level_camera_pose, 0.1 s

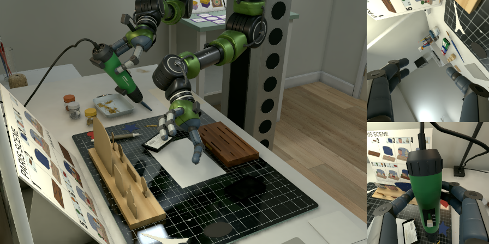R -195 387 1048, -63 55 -55, -65 1 76, 42, tips 0 -30 145, 12 30 146, -12 27 145. L 0 461 748, -5 15 -99, 64 76 8, 75, tips 0 47 146, 12 -46 147, -12 -45 147. Base. Camera 634, 0 47 88, 100 0 0
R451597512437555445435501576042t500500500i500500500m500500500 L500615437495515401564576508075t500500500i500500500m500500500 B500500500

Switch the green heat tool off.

R450596512436556447436500577027t500529490i500477494m500477493 L500615437495515401564576508076
